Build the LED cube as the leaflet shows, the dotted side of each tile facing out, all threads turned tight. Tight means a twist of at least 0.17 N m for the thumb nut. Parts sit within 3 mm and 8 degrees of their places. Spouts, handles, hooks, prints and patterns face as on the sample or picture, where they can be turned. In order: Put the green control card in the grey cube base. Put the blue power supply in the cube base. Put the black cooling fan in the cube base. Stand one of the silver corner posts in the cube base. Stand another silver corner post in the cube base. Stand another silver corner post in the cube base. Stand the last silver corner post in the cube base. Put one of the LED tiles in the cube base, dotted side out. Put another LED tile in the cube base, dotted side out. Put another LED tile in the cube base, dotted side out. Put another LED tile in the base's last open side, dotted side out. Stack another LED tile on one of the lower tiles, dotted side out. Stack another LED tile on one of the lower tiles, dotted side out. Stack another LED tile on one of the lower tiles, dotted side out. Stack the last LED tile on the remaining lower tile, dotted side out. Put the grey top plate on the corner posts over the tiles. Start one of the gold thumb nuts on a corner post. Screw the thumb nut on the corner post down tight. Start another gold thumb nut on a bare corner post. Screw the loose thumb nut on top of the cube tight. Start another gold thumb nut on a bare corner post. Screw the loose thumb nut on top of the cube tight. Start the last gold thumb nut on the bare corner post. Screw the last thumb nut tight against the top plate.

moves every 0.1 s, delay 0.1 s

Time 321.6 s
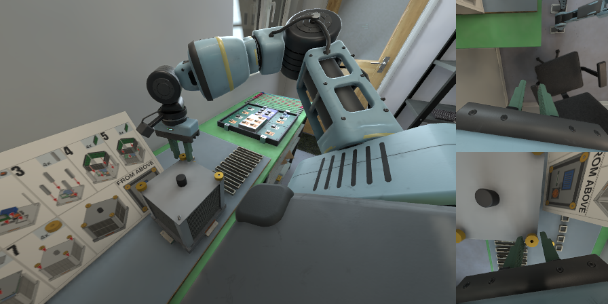C538 R467577344500600501400500510033e541507348 L402551184501600500565499424026e414532117 E445538

R500500500500440500500e502512506
R500500500500440500500
R500500500500439500500
R500500500500439500500
R500500500500439500500
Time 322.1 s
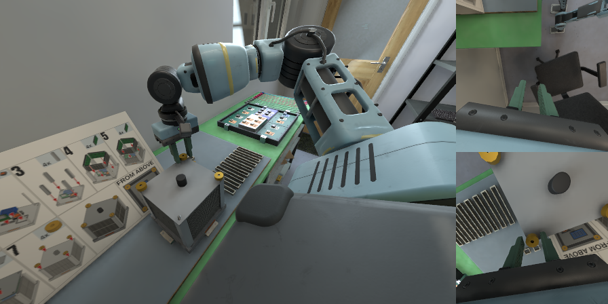C538 R467577344500600501448501415033e542512351 L402551184501600500565499424026e414532116 E445538

R500500500500439500500e501509504
R500500500500440500500
R500501501500440500500
R500500501501439500500
R500500500500439500500e500508503
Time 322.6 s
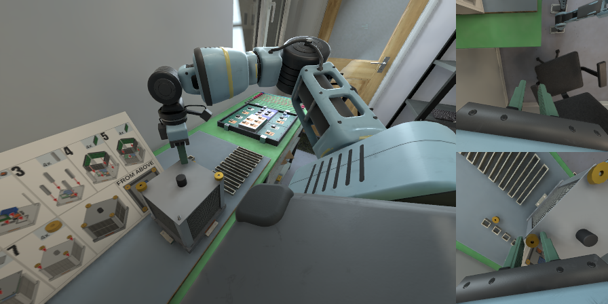C538 R466577344500600501554500416033e542516352 L402552184501600500565499424026e414532116 E445538

R500500499500439500500
R500500500500439500500
R500500500500439500500e500509503
R500500500500440500500
R501501500500440500500
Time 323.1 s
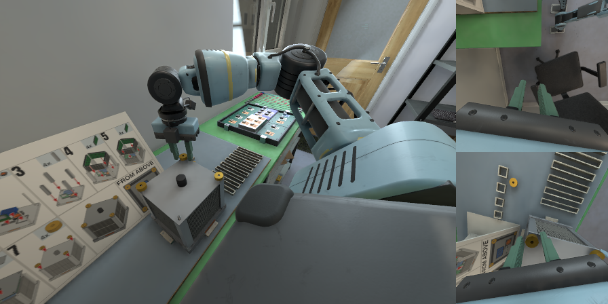C538 R466577344500600501599500512033e542520354 L402552184501600500565499424026e414532117 E445538

R500500500500439501500
R500500500500439501500
R500500500500440500497e500507502
R500500500500448500500
R500500500500459500467
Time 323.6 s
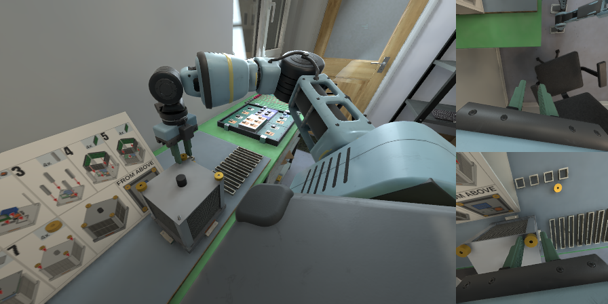C538 R466577344500600501534499594030e542523355 L402552184501600500565499424026e414532116 E445538

R500500500500476500500
R500500501
hold
R500500501500503500500
R500500501501516500500
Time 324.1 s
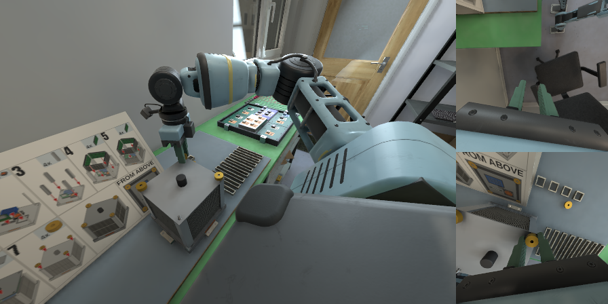C538 R466577344500600500506500600024e542523355 L402552184501600500565499424026e414532117 E445538

R500500501500533500500
R500500501500547500500e499497499
R500500501500557500500
R500500501500561500500e500496499
R500500501500562500500
